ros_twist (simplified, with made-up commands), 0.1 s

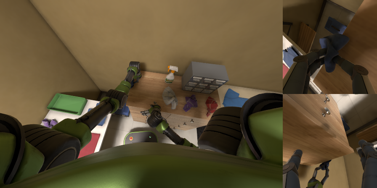R 354 -89 238, 44 29 -85, -60 80 -3, 126, tips 0 -75 145, 12 74 146, -12 74 147. L 642 47 208, -8 47 -88, 14 -87 -47, 7, tips 0 12 144, 12 -13 147, -12 -11 148. Base. Camera 97 -6 1015, 45 -3 -89, -8 -100 0

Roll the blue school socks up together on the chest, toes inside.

right_twist: {linear: {x: 0.000, y: 0.000, z: 0.000}, angular: {x: 0.00, y: 0.00, z: 0.00}}
right_gripper: {position: 0.126}
right_thumb: {thumb_x: 0.000, thumb_y: 0.000, thumb_z: 0.000}
right_index: {index_x: 0.000, index_y: 0.000, index_z: 0.000}
right_middle: {middle_x: 0.000, middle_y: 0.000, middle_z: 0.000}
left_twist: {linear: {x: -0.019, y: -0.076, z: -0.001}, angular: {x: 0.00, y: 0.00, z: 0.00}}
left_gripper: {position: 0.000}
left_thumb: {thumb_x: 0.000, thumb_y: 0.000, thumb_z: 0.000}
left_index: {index_x: 0.000, index_y: 0.000, index_z: 0.000}
left_middle: {middle_x: 0.000, middle_y: 0.000, middle_z: 0.000}
cmd_vel: {linear: {x: 0.000, y: 0.000}, angular: {z: 0.00}}
